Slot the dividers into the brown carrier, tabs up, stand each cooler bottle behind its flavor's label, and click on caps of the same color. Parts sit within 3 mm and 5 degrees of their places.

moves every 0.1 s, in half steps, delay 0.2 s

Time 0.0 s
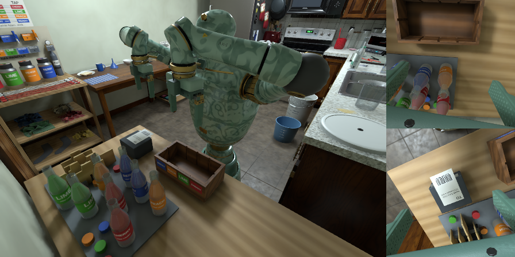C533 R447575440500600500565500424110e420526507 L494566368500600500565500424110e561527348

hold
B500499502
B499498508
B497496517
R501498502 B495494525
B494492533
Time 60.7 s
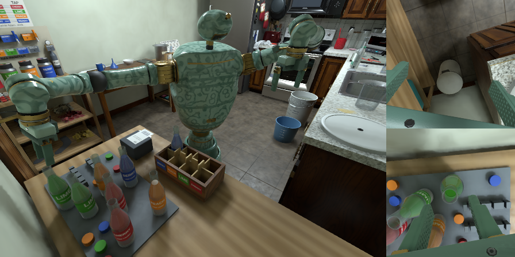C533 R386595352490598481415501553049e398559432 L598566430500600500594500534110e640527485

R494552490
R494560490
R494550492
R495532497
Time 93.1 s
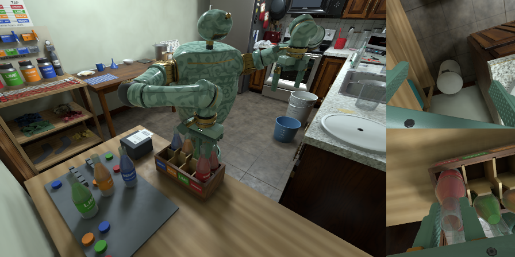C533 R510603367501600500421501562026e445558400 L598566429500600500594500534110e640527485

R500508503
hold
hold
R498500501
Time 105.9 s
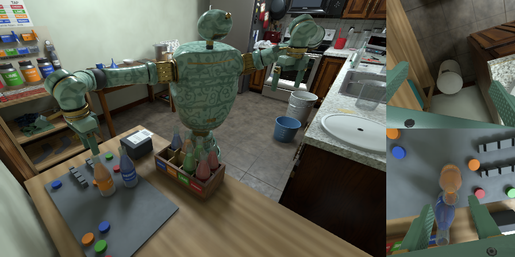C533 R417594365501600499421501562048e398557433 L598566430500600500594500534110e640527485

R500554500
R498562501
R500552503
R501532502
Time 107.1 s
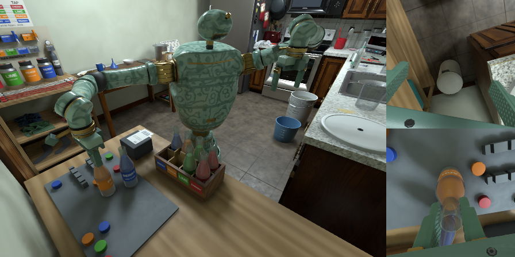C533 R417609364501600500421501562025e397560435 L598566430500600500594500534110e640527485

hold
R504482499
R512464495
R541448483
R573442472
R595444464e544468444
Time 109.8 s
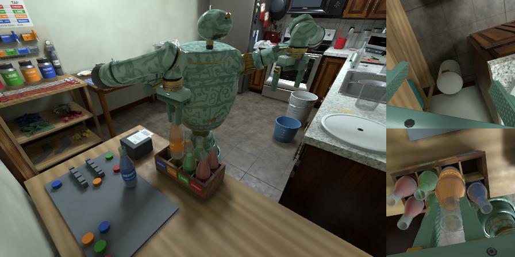C533 R485580387501600500421501562026e420548412 L598566429500600500594500534110e640527485

R501536502
R500542503
R500544503
R500556503
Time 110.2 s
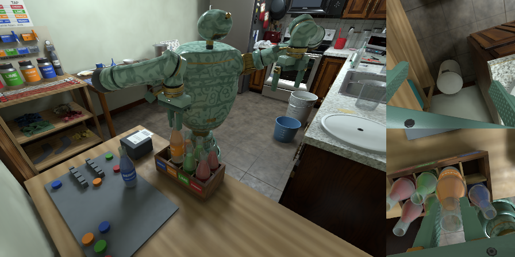C533 R485588387501600500421501562026e419553412 L598566429500600500594500534110e640527485

R500568503
R500564503
R498548501
R498530501
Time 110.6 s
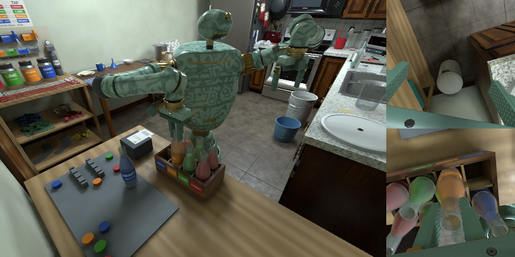C533 R485600387501600499421501562026e417558412 L598566430500600500594500534110e640527485

R500516503
R501504502
hold
hold
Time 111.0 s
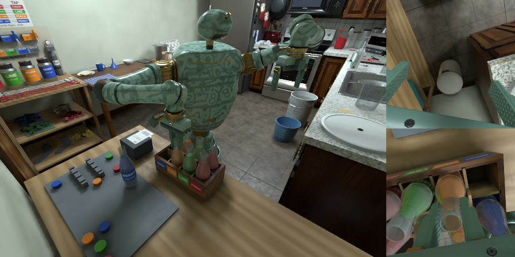C533 R485608387501600500421501562026e417562412 L598566429500600500594500534110e640527485

R500500503500500500523
hold
hold
hold
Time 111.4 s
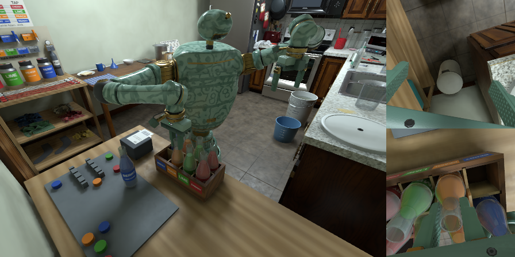C533 R485608387501600500421501562031e417562412 L598566429500600500594500534110e640527485

R500498500
R498482501
R498462501
R499430498
R494408492
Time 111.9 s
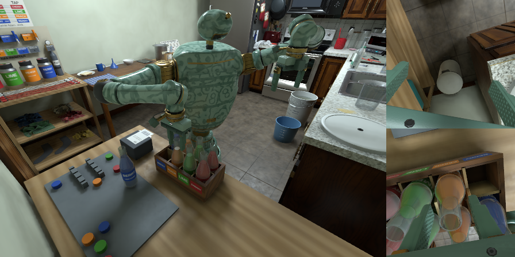C533 R485607387501600500421500562049e417561412 L598566429500600500594500534110e640527485

R474414472
R451436455
R423462455
R401482466
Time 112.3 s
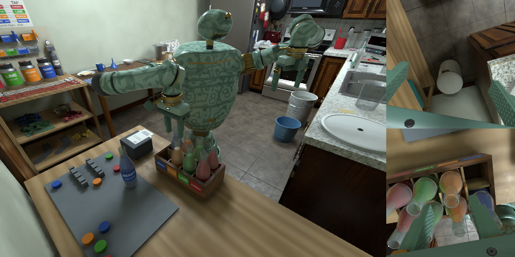C533 R483591384501600500421501562049e417554413 L598566430500600500594500534110e640527485

R390492478
R389496490
R388500495
R391508498
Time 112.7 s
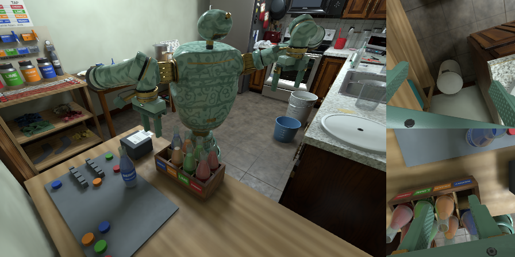C533 R463585377501600500421501561049e409551420 L598566430500600500594500534110e640527485

R408526500
R429542500
R462542501
R486532502
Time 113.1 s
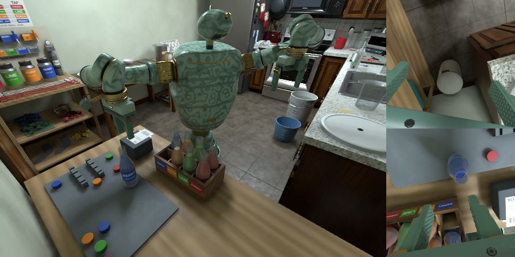C533 R439588376501600500421501562049e398556433 L597566430500600500594500534110e640527485

R497516500
hold
hold
hold
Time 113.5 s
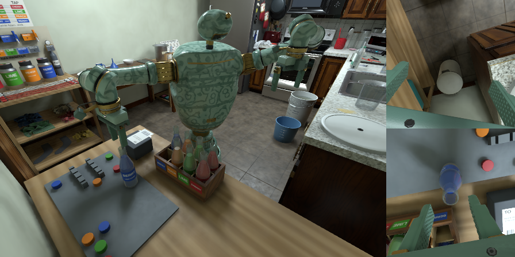C533 R436594375501600500421501562049e397557434 L598566430500600500594500534110e640527485

R500516503
R500534503
R498552501
R500562500
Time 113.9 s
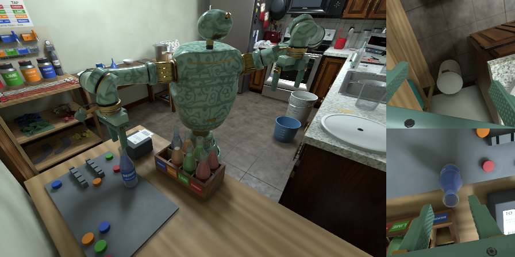C533 R436597376500600500421501562049e397557435 L598566430500600500594500534110e640527485

R500554500
R498532501
R500514503
hold
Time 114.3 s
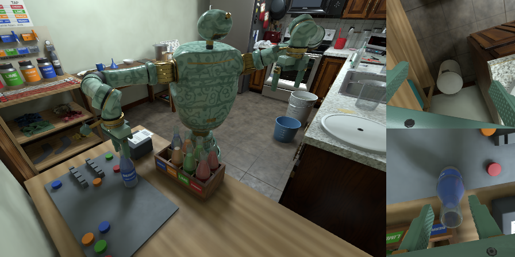C533 R436609375500600500421500562049e396560436 L598566429500600500594500534110e640527485

hold
R500498500499500498460
R500498500499500498460
R500498500500500500470
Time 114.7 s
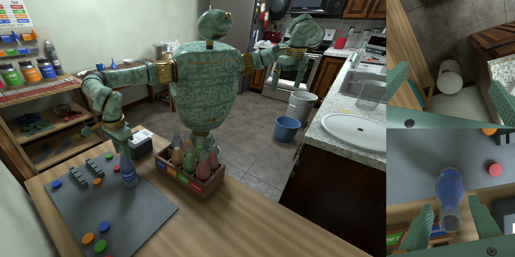C533 R436609375501600499421501562031e396560436 L598566430500600500594500534110e640527485

hold
hold
hold
R498484501
R503466503
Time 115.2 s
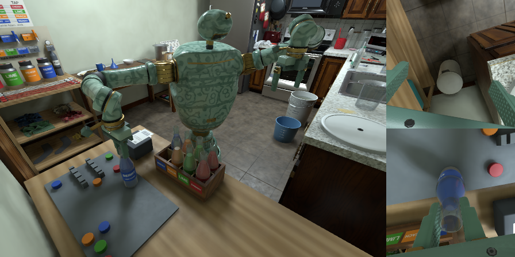C533 R436609375501600499421501562026e396560436 L598566430500600500594500534110e640527485

R514440507
R526420515
R545416525
R562426536
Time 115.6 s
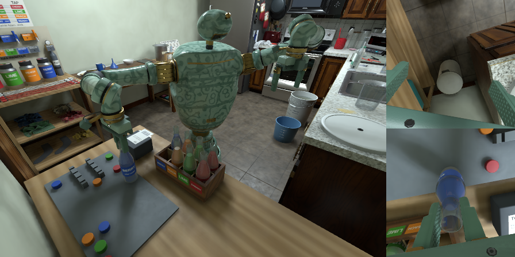C533 R438601376500600500421501562026e396559436 L597566429500600500594500534110e640527485

R573440543e516474479 Le500500500
R581450546
R584460549
R584470549
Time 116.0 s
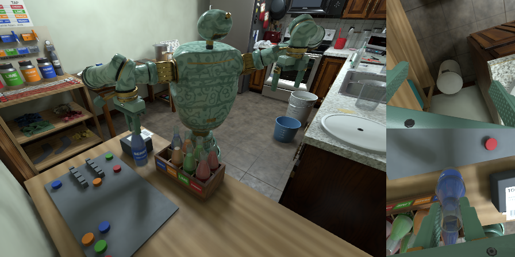C533 R451587384500600499421501562026e399555432 L598566429500600500594500534110e640527485

R574478544
R561484538
R545488528
R528492518
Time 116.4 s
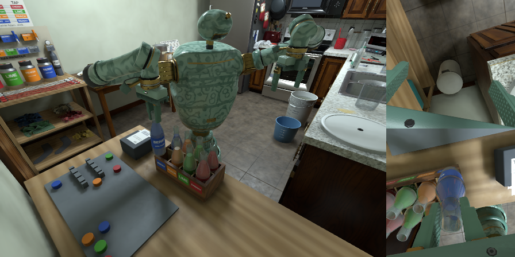C533 R467581394500600499421501562026e405551425 L598566429500600500594500534110e640527485

hold
R503496503
hold
hold
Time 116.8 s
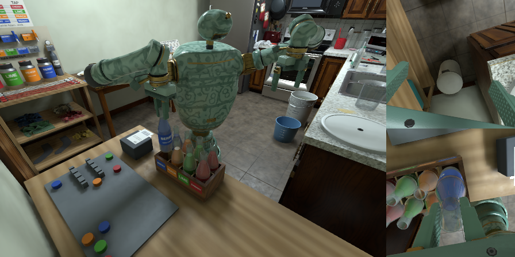C533 R472580396500600499421501562026e408550422 L598566429500600500594500534110e640527485

R501508502
R501520502
R500532503
R501536504
R501540504
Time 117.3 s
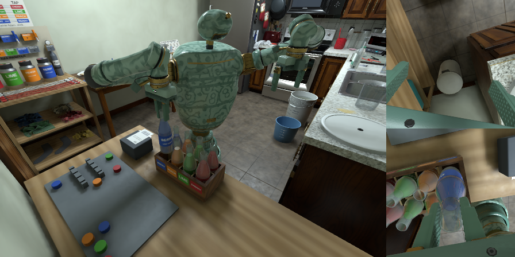C533 R472583396501600499421501562026e408551422 L598566430500600500594500534110e640527485

R501544502
R500558500
R498568501
R500562503
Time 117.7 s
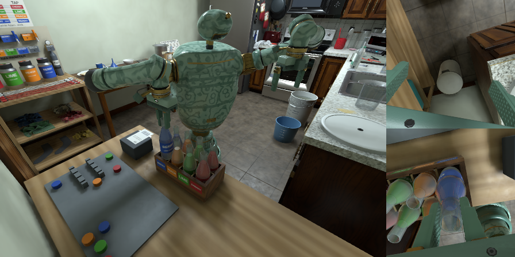C533 R473592397501600499421501562026e406555422 L598566430500600500594500534110e640527485

R500548503
R500530503
R498516501
R498506501
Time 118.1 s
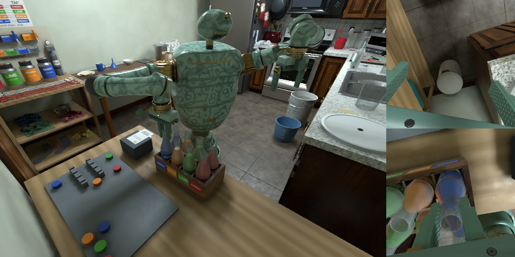C533 R473607397501600500421501562026e405561423 L598566429500600500594500534110e640527485

hold
hold
hold
R500496500
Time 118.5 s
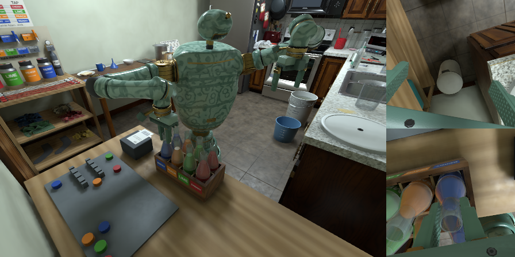C533 R473608397501600499421501562026e405561424 L598566430500600500594500534110e640527485

hold
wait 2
R500500503499500498522
hold
R498498501500500500500
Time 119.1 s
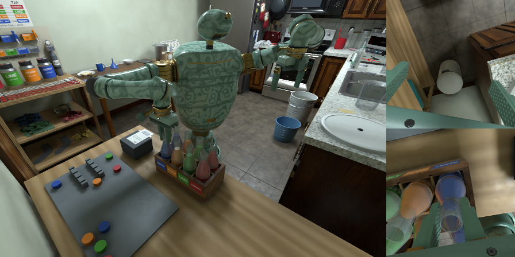C533 R473608396501600500421501562026e405561423 L598566429500600500594500534110e640527485

R500498500
hold
R501490502
R498474501
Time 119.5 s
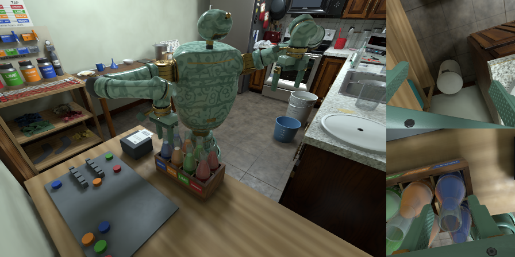C533 R473608396501600499421501562048e405561424 L598566430500600500594500534110e640527485

R498444501
R499418498501498502506
R483424486501486502500
R461450467500472500500
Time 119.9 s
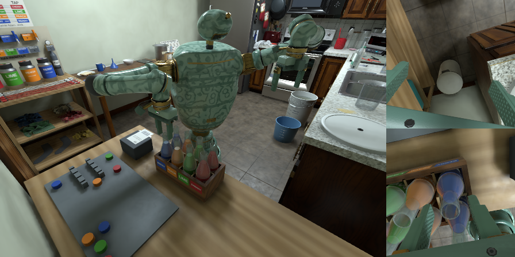C533 R472600396501600499421501562048e405559423 L598566430500600500594500534110e640527485

R438492458500458500500
R422530458500450500500
R415552465500446500500
R413558469498444501500
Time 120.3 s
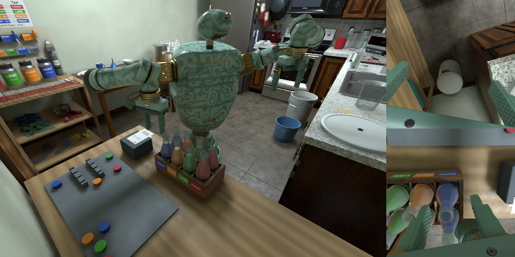C533 R463593390501600500409501541054e403555426 L598566430500600500594500534110e640527485

R411558473498444501500
R411560476498444501500
R411562479498444501500
R411560481498446501500
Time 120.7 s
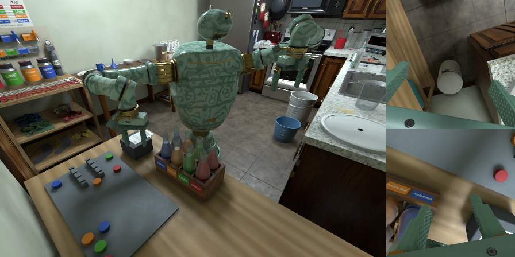C533 R445605383501600500400501501054e396559435 L598566430500600500594500534110e640527485

R411560481498446501500
R412562483497446500500
R412562483497446500500
R412562486498446501500
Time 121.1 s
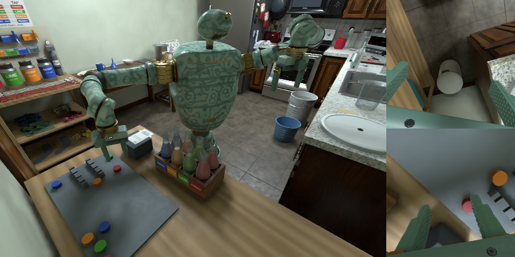C533 R423620378501600500410501457054e392562444 L598566430500600500594500534110e640527485

R419556488498450501500
R430548489498458501500
R448534492498470501500
R466522494498480501500
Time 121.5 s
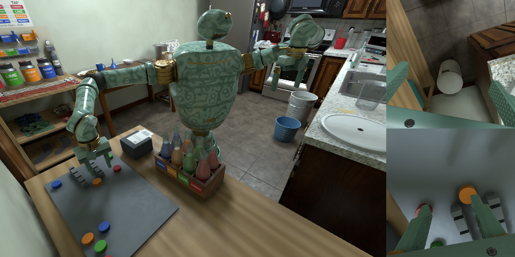C533 R406632375501600500431501428054e391563445 L598566430500600500594500534110e640527485

R485512497500488500500
R494504500
hold
hold
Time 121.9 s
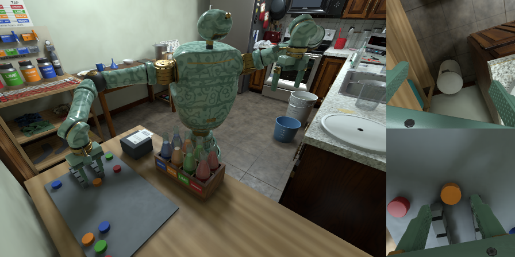C533 R402635374501600500438501421054e392563444 L598566430500600500594500534110e640527485

R500512500
R502526499
R501542502
R501550502
R500542500
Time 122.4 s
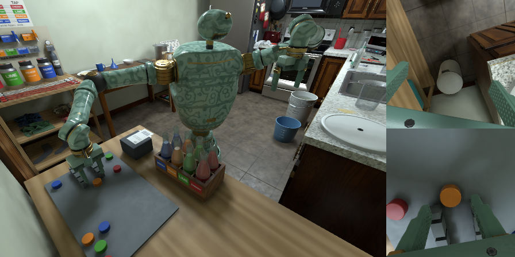C533 R402638373501600500438500421054e392564443 L598566430500600500594500534110e640527485

R500526500
R500512503
hold
hold
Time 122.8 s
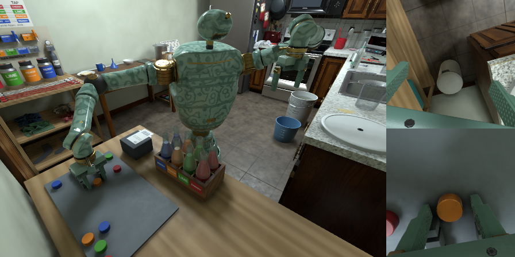C533 R402647373501600500438501421054e393565441 L598566430500600500594500534110e640527485

R500498500498500501460
R500498500498500501460
R500498500500500500460
R500500500500500500490
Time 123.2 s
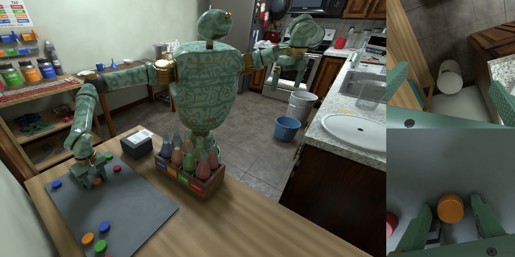C533 R402647374501600499438500421054e393565441 L598566430500600500594500534110e640527485

R500500500500500500490
R501500502500500500490
hold
hold
hold
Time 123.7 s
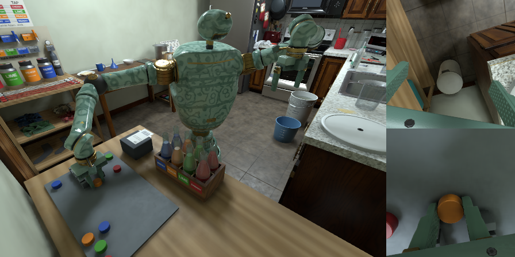C533 R402647373501600499438500421032e393565441 L598566430500600500594500534110e640527485

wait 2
R500482500
R501462502
R511434504
R525412508
R543404513
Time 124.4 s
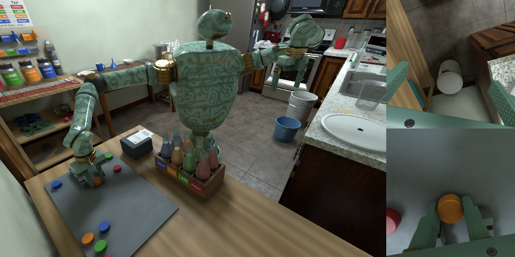C533 R402644373501600499438500421032e393564442 L598566429500600500594500534110e640527485

R558408516
R571416518
R579424522
R587434525502500499500
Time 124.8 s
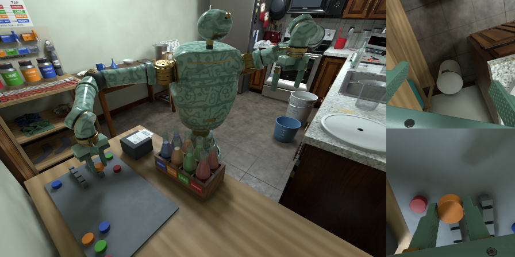C533 R410625376500600498438499421032e391562447 L598566430500600500594500534110e640527485

R593442526
R597448525
R600452525
R603456528
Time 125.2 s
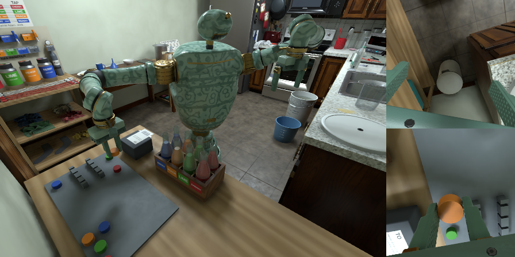C533 R431609382500600499438499421032e392561443 L598566430500600500594500534110e640527485

R603458528
R603460528e534484442
R603462528e542482441
R603462528
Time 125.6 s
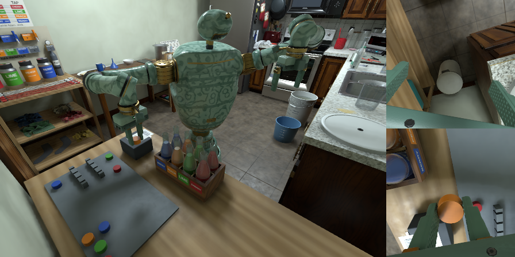C533 R449600387500600499438499421032e396560435 L598566430500600500594500534110e640527485

R604466530
R604466530
R603470528
R593476526
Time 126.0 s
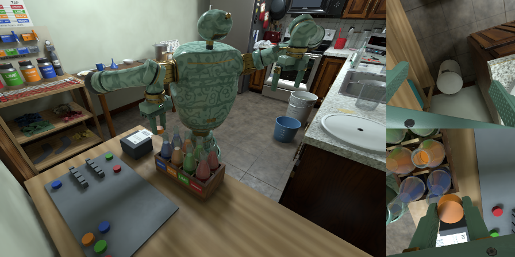C533 R471593393500600499438499421032e407557422 L598566430500600500594500534110e640527485

R579484522
R554496514
R531506508
R512506505
